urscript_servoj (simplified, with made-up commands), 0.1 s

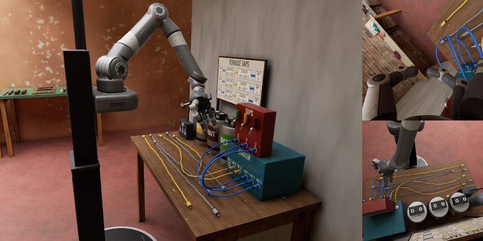R joints -30 44 -42 124 -46 47 -25, 407 -252 353, -29 -72 -63, 69 30 -66, 18, tips 0 -22 158, 30 125 156, 0 20 160, -30 125 156. Torso joints 959. Base. Camera -150 -1258 696, 40 87 -28, 91 -41 2
servoj([-0.5227, 0.7687, -0.7319, 2.1720, -0.8014, 0.8208, -0.4424])
rq_move(224)
set_thumb([0.000, -0.022, 0.158])
set_index([0.030, 0.125, 0.156])
set_middle([0.000, 0.020, 0.160])
set_ring([-0.030, 0.125, 0.156])
set_torso([0.959])
set_base([0.000, 0.000, 0.0000])

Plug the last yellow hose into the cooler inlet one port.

servoj([-0.3438, 0.6787, -0.6837, 2.1842, -0.6807, 0.7013, -0.4594])
set_thumb([0.000, -0.022, 0.157])
set_middle([0.000, 0.019, 0.160])
